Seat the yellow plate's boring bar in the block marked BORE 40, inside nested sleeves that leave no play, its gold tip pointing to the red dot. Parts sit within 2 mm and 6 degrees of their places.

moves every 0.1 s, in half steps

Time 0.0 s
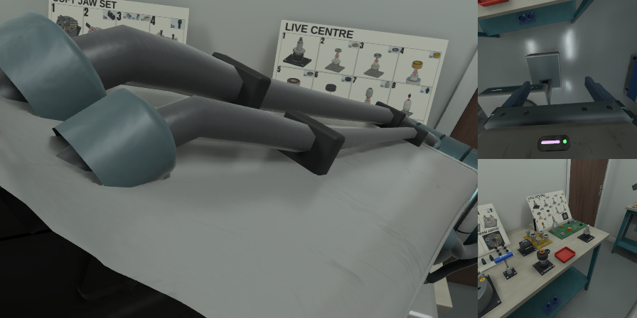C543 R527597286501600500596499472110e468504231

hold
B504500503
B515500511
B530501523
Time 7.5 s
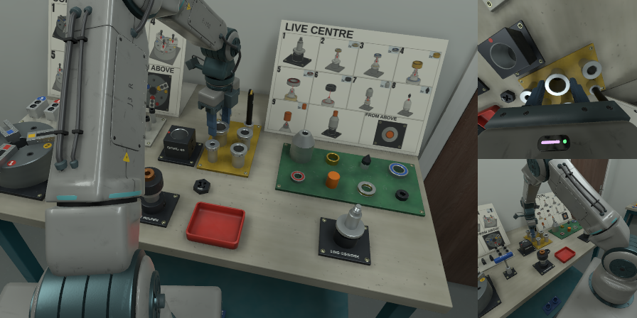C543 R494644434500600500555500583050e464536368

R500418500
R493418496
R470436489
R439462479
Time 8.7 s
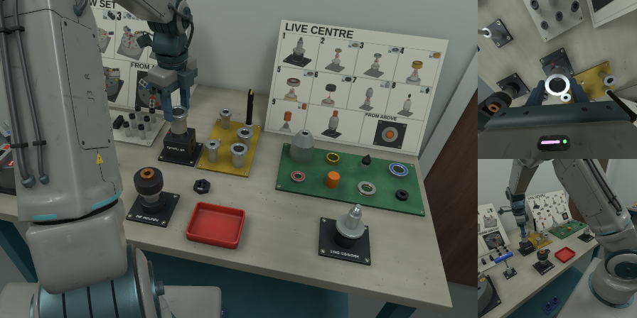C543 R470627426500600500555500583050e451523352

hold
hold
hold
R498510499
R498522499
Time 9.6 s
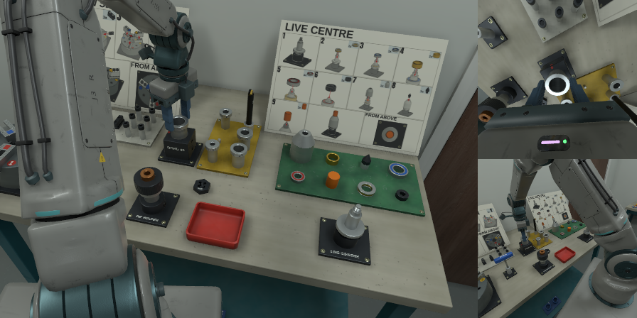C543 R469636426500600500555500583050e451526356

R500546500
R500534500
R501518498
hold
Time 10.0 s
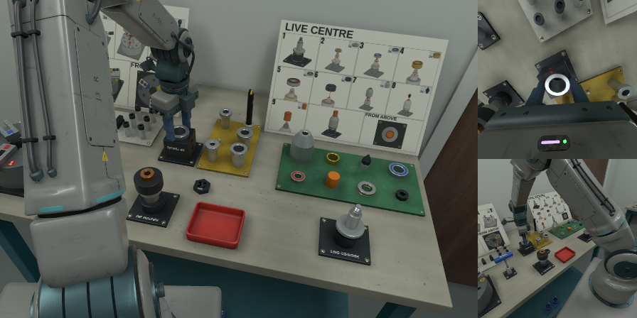C543 R469642426500600500555500583050e451529359

hold
R500500500500500500510
hold
hold
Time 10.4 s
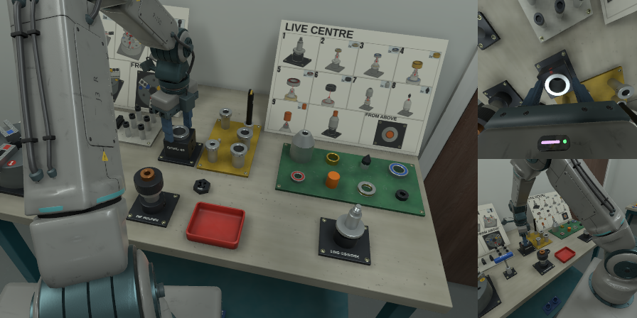C543 R469642426500600500555500584060e451529359

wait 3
R505482498500506500500
R515466496500512500494
R545464486500520500500
R574480477500524500500e521488490
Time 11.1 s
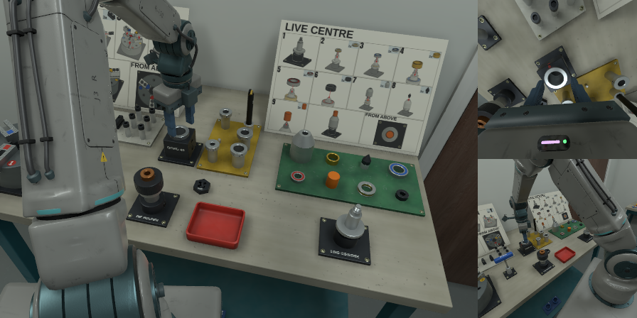C543 R473637425500600500561499579054e453526357

R597492470500530500500
R605498469500532500500
R608500467500532500500
R607502468500530500500
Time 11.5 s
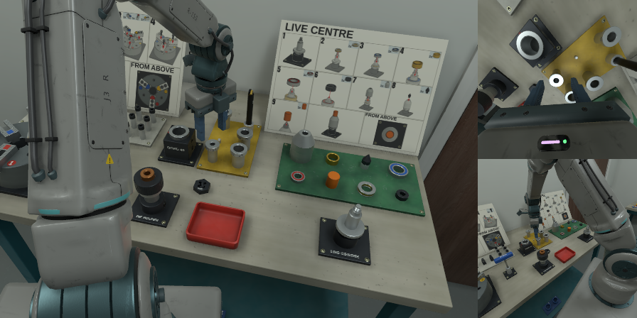C543 R493637418500600500576500565054e460525356

R587506474500526500500
R561512481498520499500
R532510489498512499500
hold
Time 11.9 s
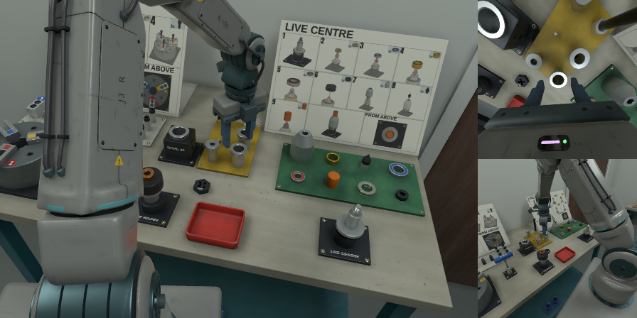C543 R507638414500600500585500553054e466526358

hold
hold
hold
hold
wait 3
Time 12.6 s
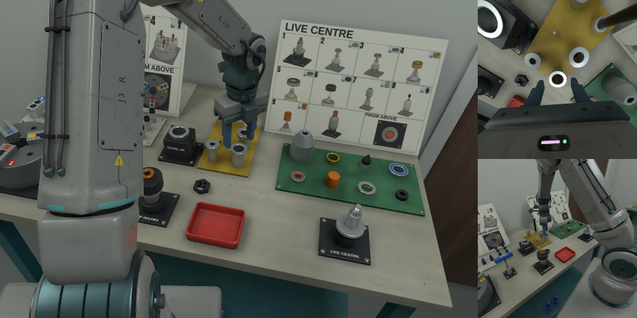C543 R507638414500600500585500552054e466526358

R502514501
R502528501
R502536501
R500530500
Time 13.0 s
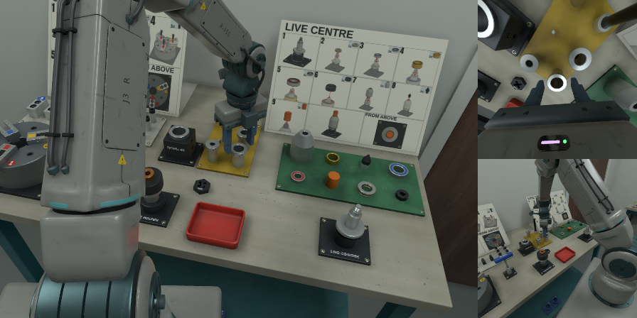C543 R507643414500600500585500552054e466528360

R501518498
R500506500
R500500500
R500500500500500500460
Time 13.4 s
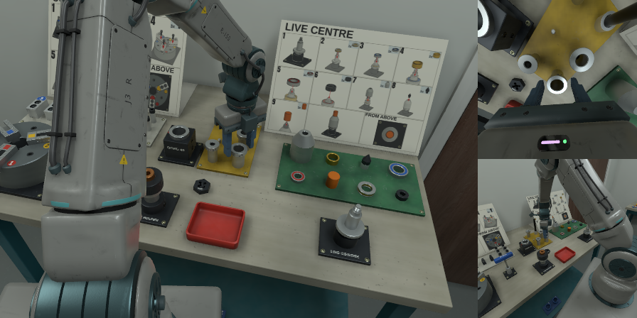C543 R507645414500600500585500552049e467529361

R500500500500500500460
R500500500500500500460e495502502
Re495502502
R500500500
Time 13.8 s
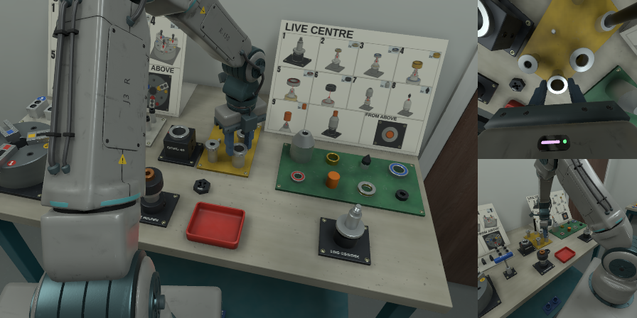C543 R507645414500600500585500553042e466529361

hold
hold
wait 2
R500476500
R500452500
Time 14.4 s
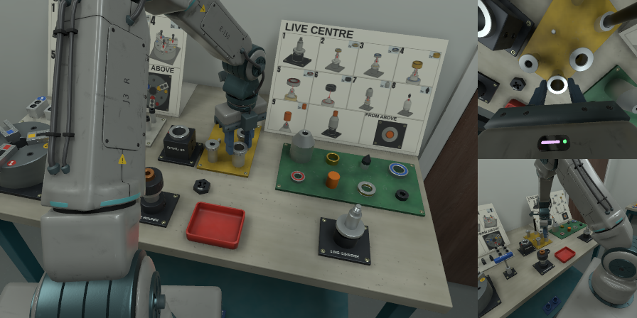C543 R507642414500600500585500552042e466528360

R500424500
R498416499
R488424505
R473446509
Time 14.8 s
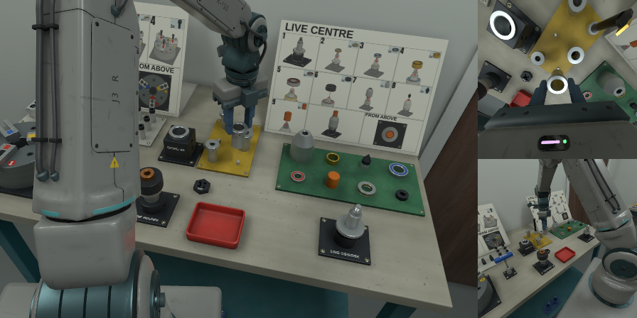C543 R505627414500600500585500552042e465522353

R446472518e468492488
R419488524e458498495
R403496530e453502499
R400498531e456504498
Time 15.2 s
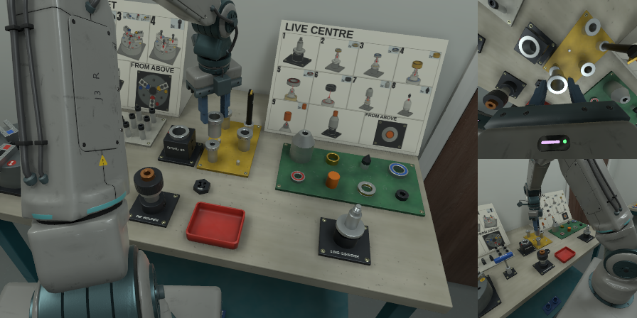C543 R490625419500600500585500552042e457521351

R401498529e457506501
R403500528e460508500
R420500523e468508502
R442500518e477508502
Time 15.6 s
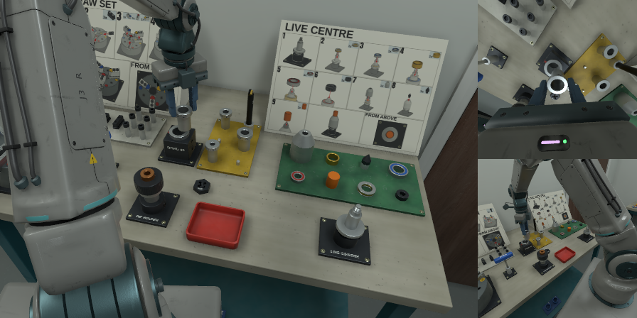C543 R472625425500600500585500552042e449523352

R471498510
R489498504
hold
hold
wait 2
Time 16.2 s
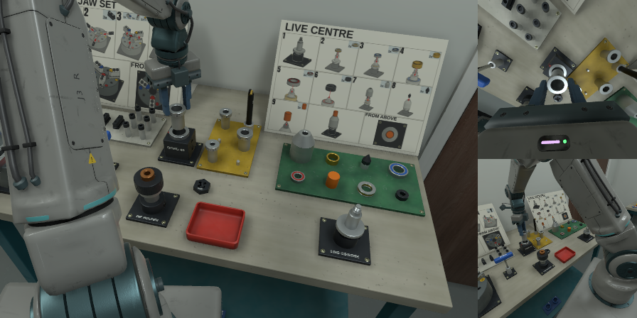C543 R469625426500600500585500552042e448523352

hold
R500510500
R500522500
R502528501
R502528501
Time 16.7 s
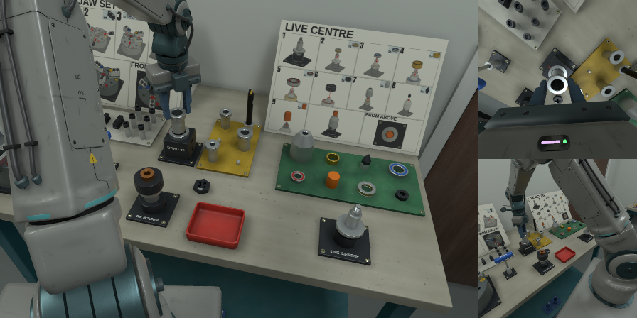C543 R469629426500600500585500552042e448525354

R501538498
R500550500
R500548500
R500534500
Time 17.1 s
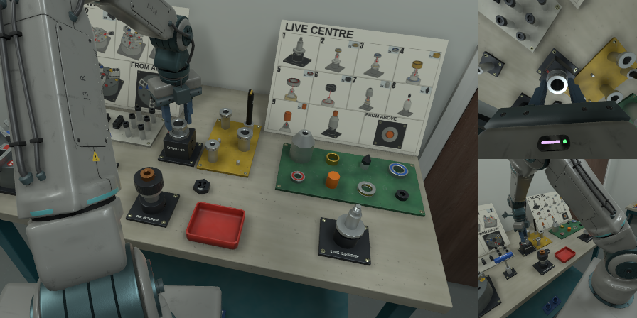C543 R470637426500600500585500552042e448528358

R501518498
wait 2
R500500500
hold
R500500500500500500511
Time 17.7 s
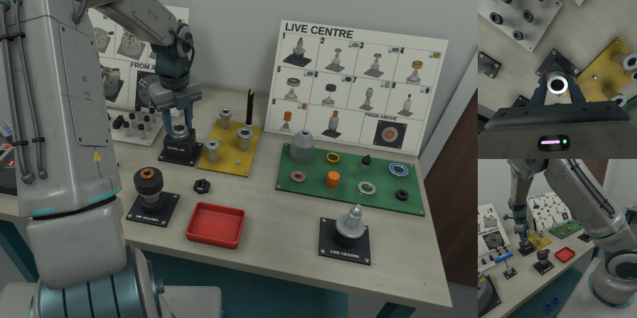C543 R470640426500600500585500552042e448529358

hold
hold
hold
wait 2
R504482504
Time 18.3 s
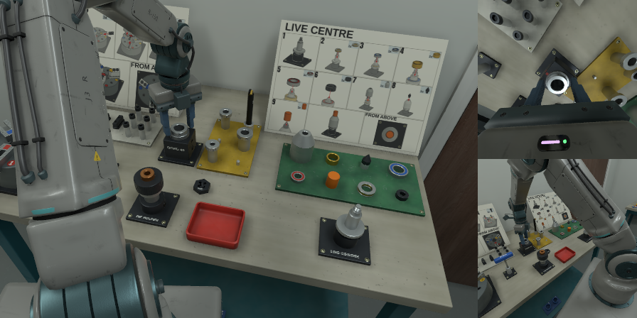C543 R470640426500600500585500552053e448529358

R513466511500500500495
R537466534
R560480554
R578494572e534544553
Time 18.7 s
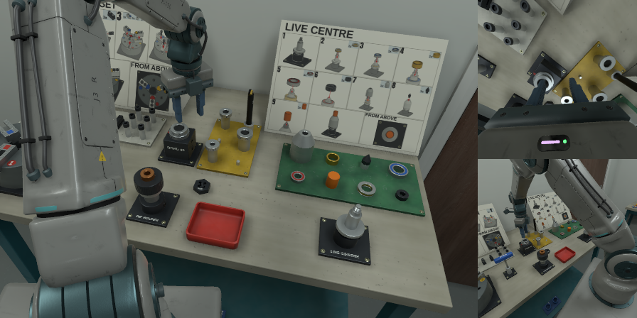C543 R478634433500600500585500552048e451530361

R583500577e540554560
R585504576e548562560
R582508574e553564555
R563518558
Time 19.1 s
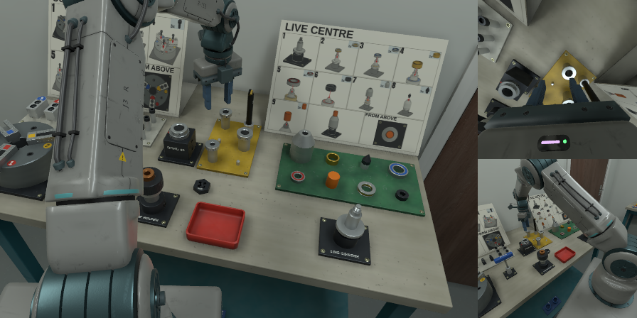C543 R495635448500600499585500552048e460542372

R539526539
R518522518
hold
hold
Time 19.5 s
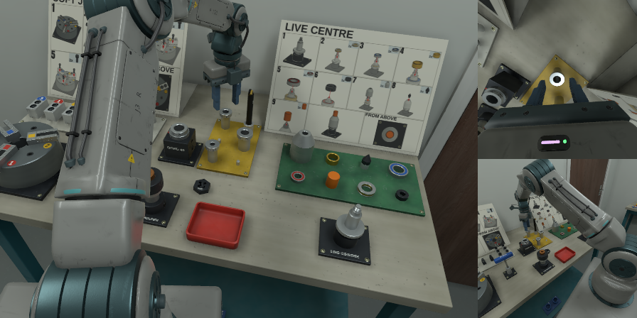C543 R498638452500600500585500552048e465548377

hold
hold
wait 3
R500514500
R500528500
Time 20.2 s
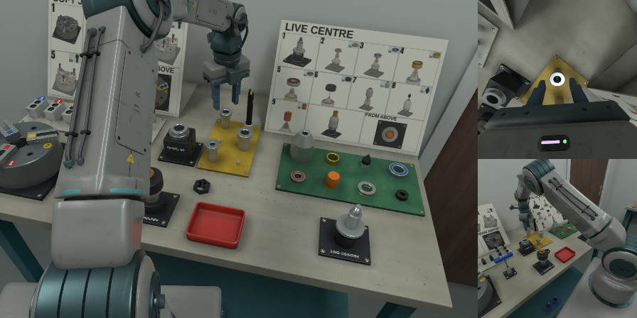C543 R498639452500600500585500553048e464548377

R500536500
R502530501
R500518500
hold
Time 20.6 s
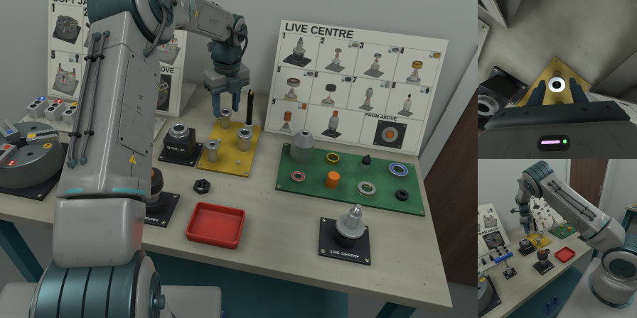C543 R498645452500600500585500552048e465551378

hold
R500498500500500500460
R500500500500500500460
R500500500500500500464
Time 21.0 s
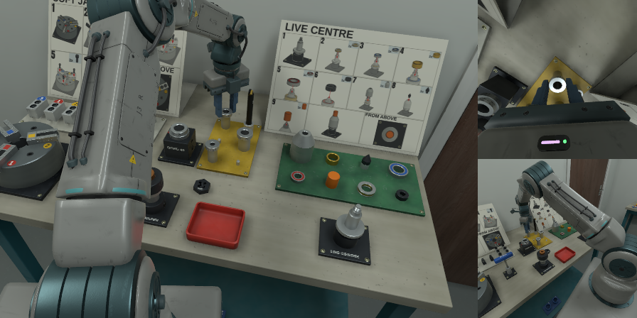C543 R498645452500600500585500552034e465551378

hold
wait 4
R500476500
R500450500
R502418501
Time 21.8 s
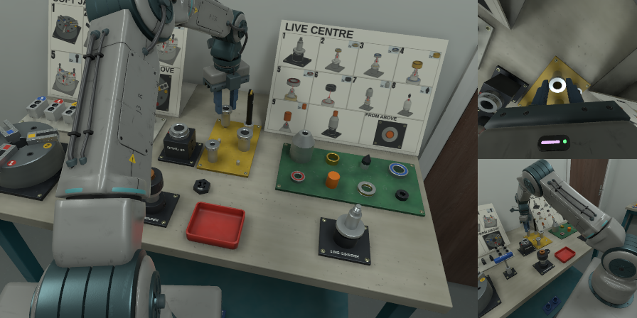C543 R498641452500600500585500552035e465549377

R499406497
R496414496
R485436486
R463464466e469458469
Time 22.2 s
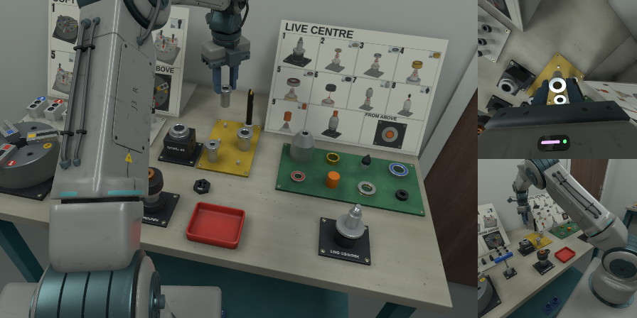C543 R497625451500600500585500552035e464542372

R442482447e453448455
R425492431e447442445
R423496426
R421498425
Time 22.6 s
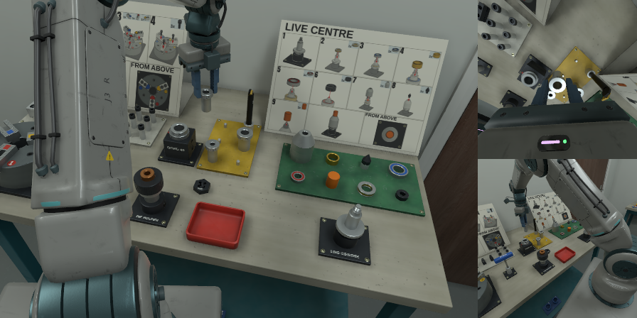C543 R484622439500600500585499552035e455531362

R424498429
R437498442
R454498457
R478500478
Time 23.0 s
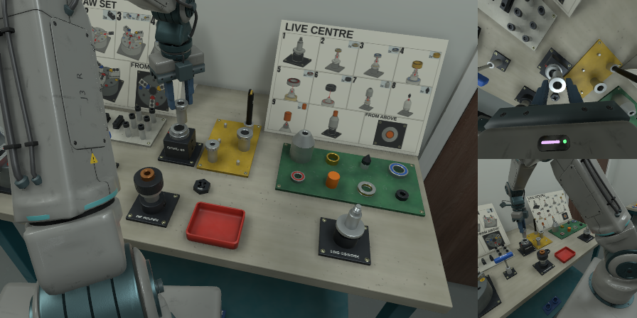C543 R471622427500600500585500552035e449523352

hold
hold
hold
hold
R498498499
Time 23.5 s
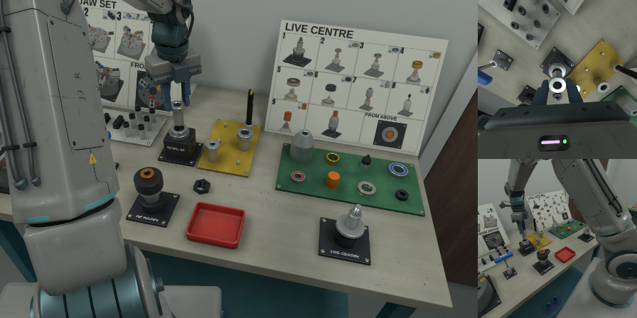C543 R470622426500600500585500552035e449522351

hold
hold
hold
R500510500
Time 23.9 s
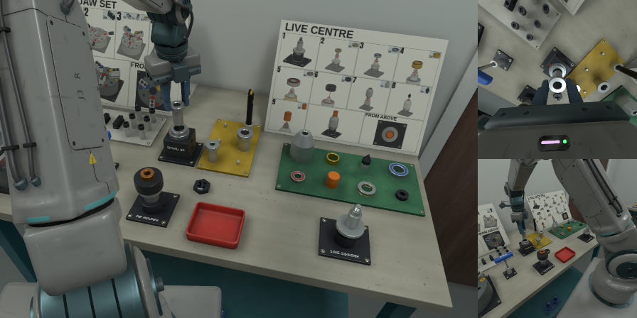C543 R470622426500600500585500552035e449522351

R500522500
R500530500
R500530500
R500538500
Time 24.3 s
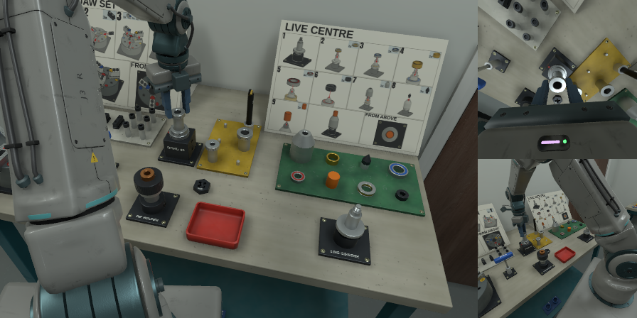C543 R470628426500600500585500552035e448524353

R500548500
R500548500e491520522
R500536500
R498518499
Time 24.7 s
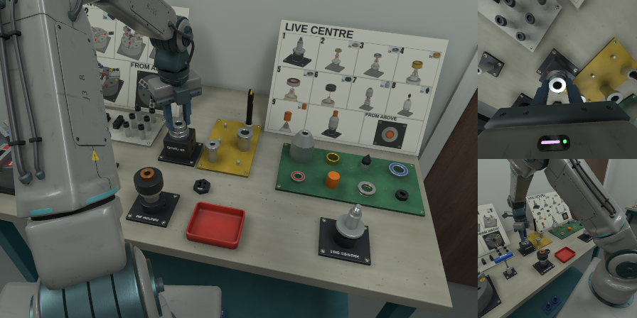C543 R469637426500600500585500553035e447528357

R500506500
hold
hold
R500502500500500500511
hold
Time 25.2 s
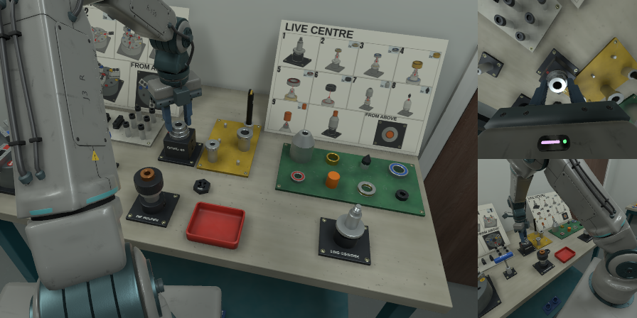C543 R469637426500600500585500552046e447528358

hold
hold
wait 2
R504478502500508500500
R509458504500518500489
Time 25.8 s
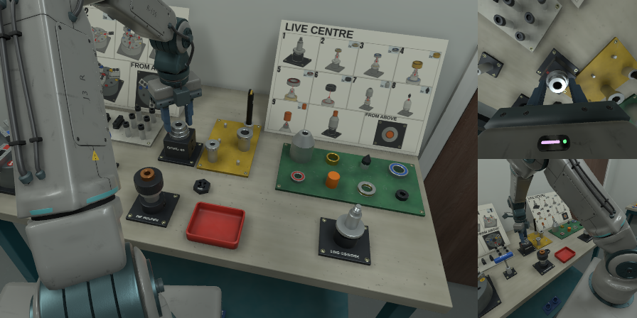C543 R470636426500600500586500551046e447528357

R530446515500526500500
R554452527500532500500
R573462538500536500500
R579470539500536500500
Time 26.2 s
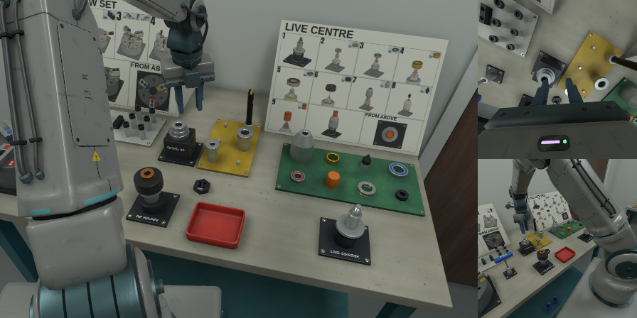C543 R479627431500600500595500532035e450527358

R581472540500536500500
R582472541500536500500
R582474543500536500500e532536538
R582478541500536500500e534540539
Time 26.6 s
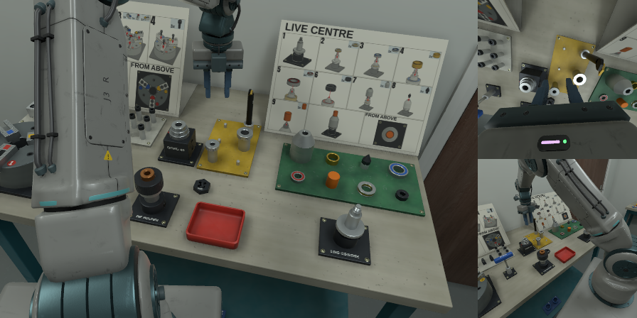C543 R495621439500600500600500507035e457533365

R580482542500536500500
R581488540500536500500
R570494535500530500500
R554498527500522500500
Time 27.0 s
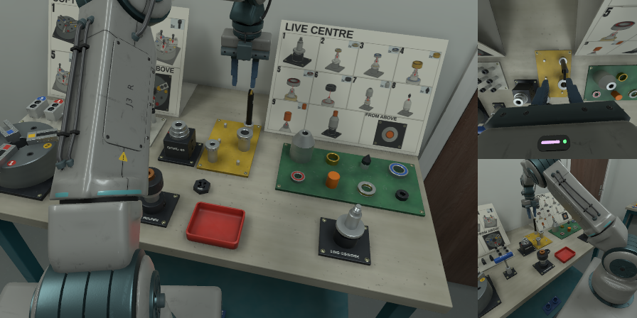C543 R511618446500600499599500483035e466542373

R529498514503512499500
hold
hold
hold
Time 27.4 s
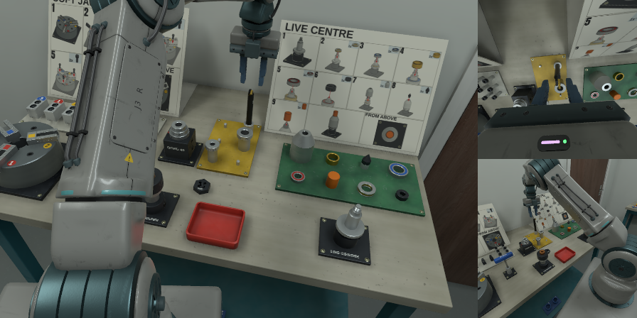C543 R514618448500600500598500478035e469544374

hold
hold
hold
hold
R502522501
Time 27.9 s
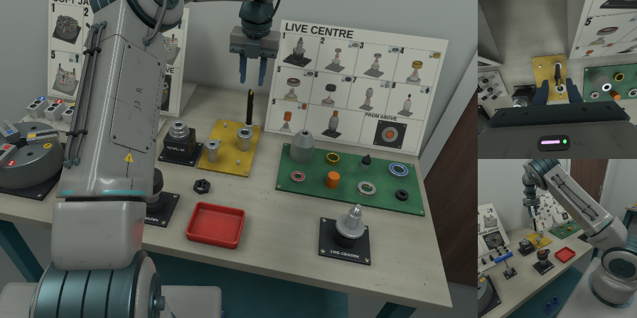C543 R514618448500600501598500478035e469544374

R502544501
R502564501
R499566502
R498558499
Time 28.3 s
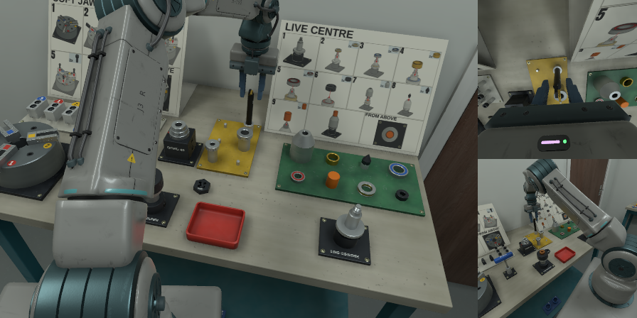C543 R514630448500600500598500478035e469547376

R500544500
R502522501500500500500
hold
hold
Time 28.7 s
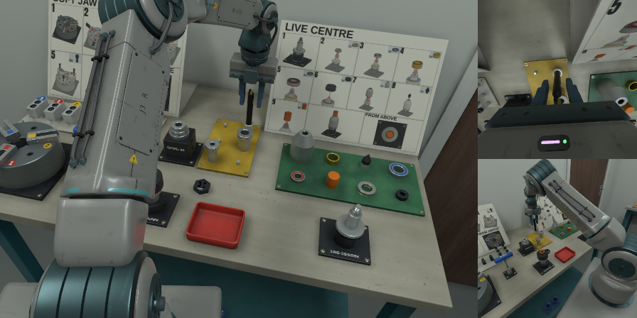C543 R515635448500600500598500478035e469550378

R498500499500500500466
hold
R500500500
hold
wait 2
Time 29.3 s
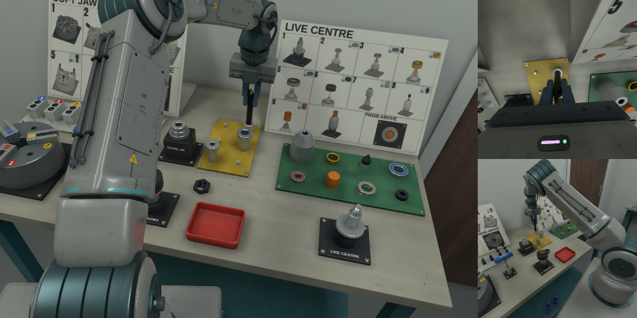C543 R514635448500600500598500478016e469550378

R500478500500514500500
R500456500500530500500e489492495
R500438500500540500500e487488494
R498436499500540500500
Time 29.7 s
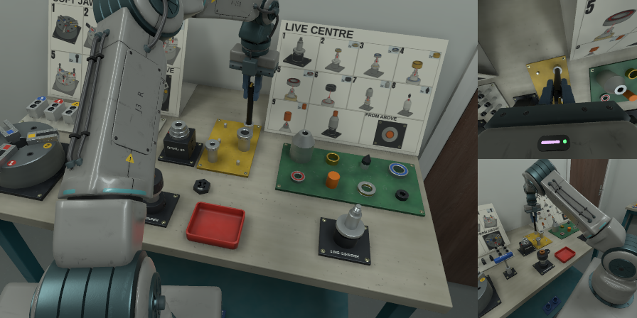C543 R514628448500600500593500462016e467548377

R491438496500540500500
R482444491500542500500
R467456481498542499500
R453470477498542499500
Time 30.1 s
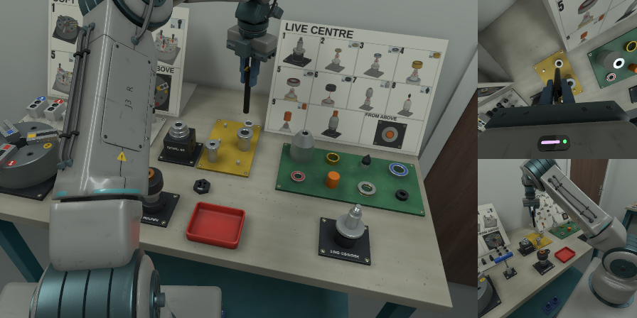C543 R511617447500600500578500438016e464544374

R447480472500542500500
R447484472500542500500
R447486472500542500500
R446486473498542499500
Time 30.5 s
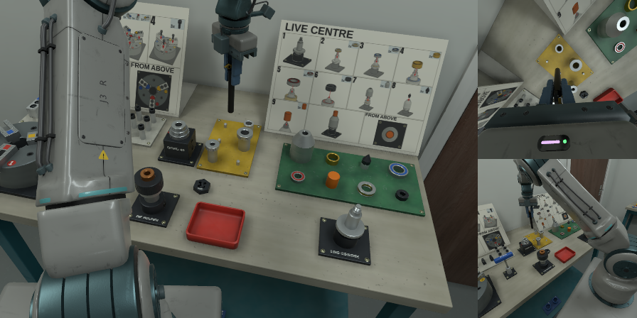C543 R501614441500600500557500418016e454538368

R444486472500542500500e448484474
R446484473500542500500
R447486472500542500500
R447486472497542501500
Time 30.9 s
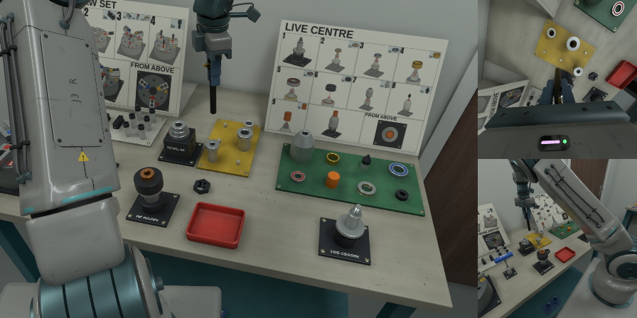C543 R490611436500600501530500405016e444534363

R445488471497542501500
R444490472500540500500
R444492472500540500500
R447492472500540500500
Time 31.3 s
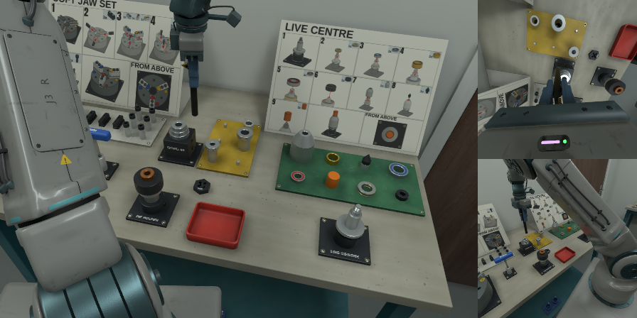C543 R479609430500600500502500400016e436531356

R449496472498540499500
R453498477498536499500
R471498486500522500500
hold
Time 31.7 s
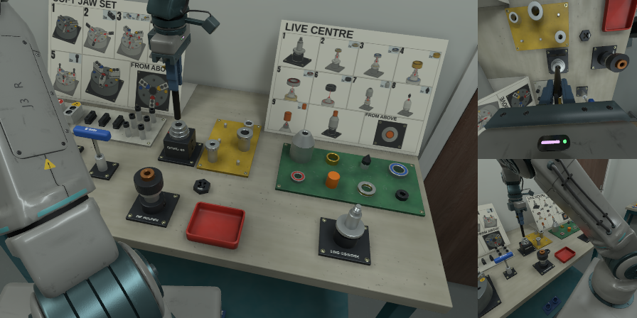C543 R470609426500600500479500402016e429530351

R501498498
hold
hold
hold
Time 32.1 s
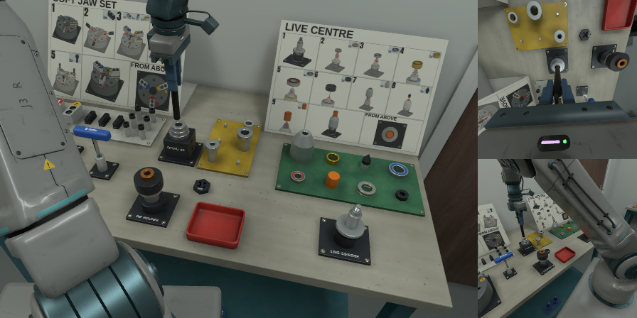C543 R470609426500600500479500402016e429529350

hold
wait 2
R503512499e494508508
R505524498
R504532500
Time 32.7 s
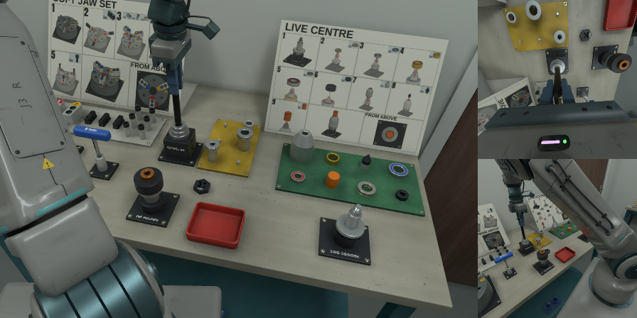C543 R470612426500600500479500402016e428531351

R503532499
R501546498
R501562498
R500572500
